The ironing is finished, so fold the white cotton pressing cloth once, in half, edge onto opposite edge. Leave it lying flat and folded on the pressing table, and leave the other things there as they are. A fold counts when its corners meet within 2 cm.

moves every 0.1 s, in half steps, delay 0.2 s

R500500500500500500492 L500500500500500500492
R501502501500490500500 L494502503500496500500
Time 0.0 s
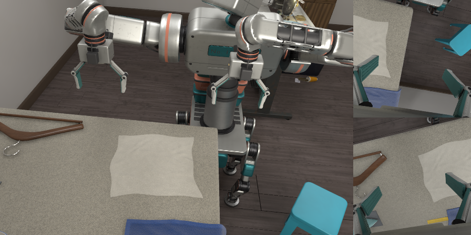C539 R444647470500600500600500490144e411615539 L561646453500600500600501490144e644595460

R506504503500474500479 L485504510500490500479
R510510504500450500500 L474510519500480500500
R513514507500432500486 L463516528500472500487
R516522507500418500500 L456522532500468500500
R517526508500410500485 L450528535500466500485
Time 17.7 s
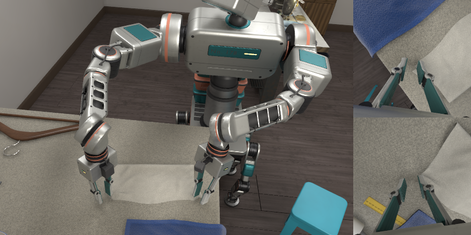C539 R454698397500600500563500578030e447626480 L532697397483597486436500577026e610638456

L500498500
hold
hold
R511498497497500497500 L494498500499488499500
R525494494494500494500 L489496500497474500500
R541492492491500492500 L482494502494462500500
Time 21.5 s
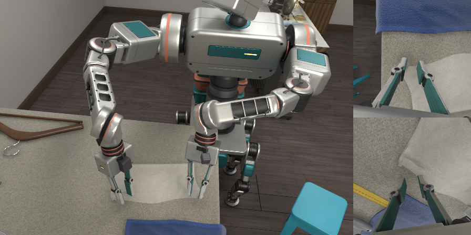C539 R471697396514598489563500578030e443621484 L528696400492595470404500527026e609637457

L500498500
R499496501500500500504 L500498500500500500503
R494480503 L502486504
R490454507500500500512 L505464513500500500510
R481414515 L512432522
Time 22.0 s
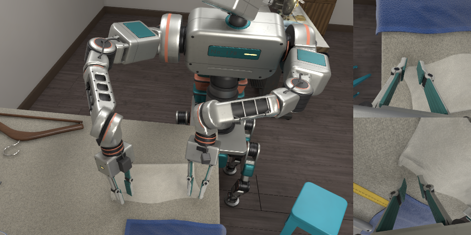C539 R471696396514598489563500578034e443621485 L528696400492595470404500527029e609637457

R471388525500500500511e481448532 L521412533500500500508
R452378539 L535402539
R438386551500500500507 L548402543501500499510
R432416554 L565414545
R436448550 L580428543501500499505
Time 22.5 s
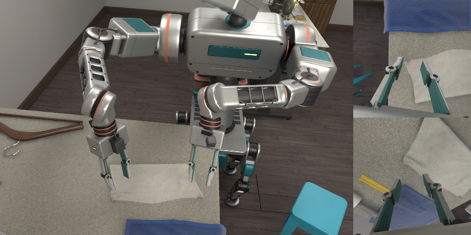C539 R464676401514598488563500578060e438611491 L532680406491595469404500527055e616627455

R456476535 L582454536
L573474528
L547488517
hold
L510500504
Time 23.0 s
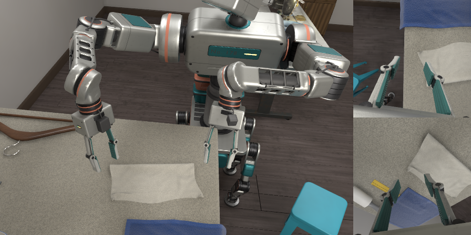C539 R456669407514598488563500578060e433608498 L546670413491595469404500527060e632621452

hold
hold
hold
hold
hold
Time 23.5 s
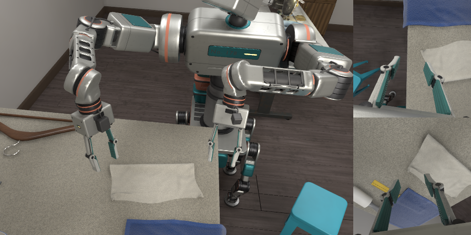C539 R456669407514598488563500578060e433608498 L547670413492595470404500527060e633620452

hold
hold
hold
hold
hold
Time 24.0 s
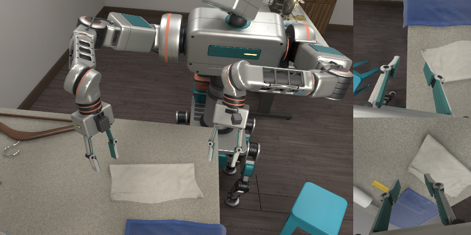C539 R456669407514598488563500578060e433608498 L547670413492595470404500527060e633620452

hold
hold
hold
hold
hold
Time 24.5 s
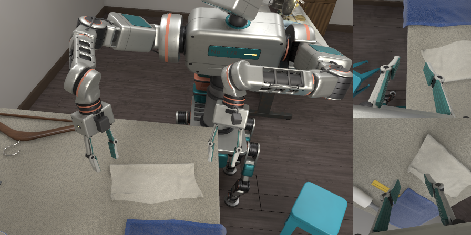C539 R456669407514598488563500578060e433608498 L547670413492595470404500527060e633620452

done
